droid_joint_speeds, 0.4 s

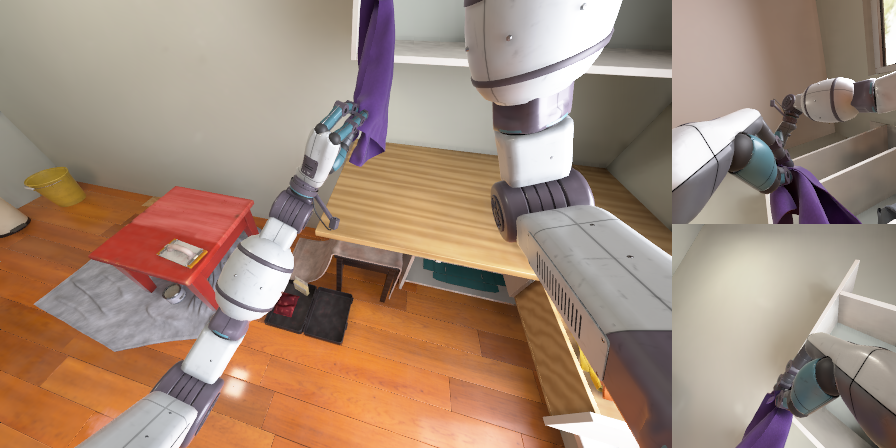R joints 102 19 -22 106 33 -90 23, 829 -74 1371, 55 21 -81, 77 24 59, 0, tips 20 46 154, 31 61 154, 7 61 153. L joints 52 13 -25 110 -2 28 20, 709 -44 1172, 70 -62 36, 42 -5 -91, 0, tips 19 -46 154, 30 -62 155, 6 -61 154. Torso joints 401. Base. Head 0 46. Camera 228 0 1353, 69 0 -72, 0 -100 0

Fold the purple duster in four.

[-0.09, -0.01, -0.02, -0.11, -0.01, 0.12, -0.04, 1.00, 0.000, 0.000, 0.000, 0.000, 0.000, 0.000, 0.000, 0.000, 0.000, -0.04, 0.14, 0.00, 0.22, 0.06, -0.47, 0.11, 1.00, 0.000, 0.000, 0.000, 0.000, 0.000, 0.000, 0.000, 0.000, 0.000, 0.000, 0.000, 0.000, 0.000, 0.00, 0.00]
